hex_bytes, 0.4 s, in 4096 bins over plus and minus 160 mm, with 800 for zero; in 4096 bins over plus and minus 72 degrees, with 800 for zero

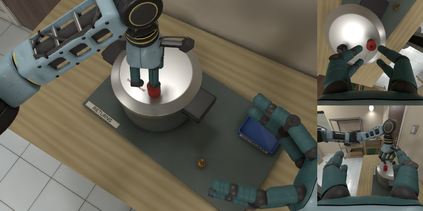R 93 371 99, -86 7 51, 51 4 86, 112, tips 19 -66 131, 19 66 131, -19 66 131, -19 -66 131. L -44 539 314, 3 100 0, -14 1 -99, 32, tips 19 24 131, 19 -24 131, -19 -24 131, -19 24 131. Base. Camera 807, -4 92 40, 100 5 0

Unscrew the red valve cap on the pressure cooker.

8008008008008008000008008008008008008008008008008008008007FB8008057F97FD7FCB5B800800800800800800800800800800800800800800800
